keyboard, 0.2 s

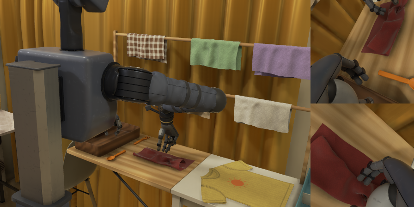R 55 610 1332, -24 90 -35, 50 43 75, 47, tips 15 16 124, 24 78 125, 6 78 125, -10 40 66, -22 39 60. L -200 577 1430, 0 100 0, -96 0 -28, 30, tips 15 -24 124, 24 -69 125, 7 -69 125, -10 -41 66, -22 -39 60. Base. Camera 680, 1 28 96, 100 -4 0

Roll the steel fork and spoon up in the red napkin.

R> a2 r1 s3 i4 l3
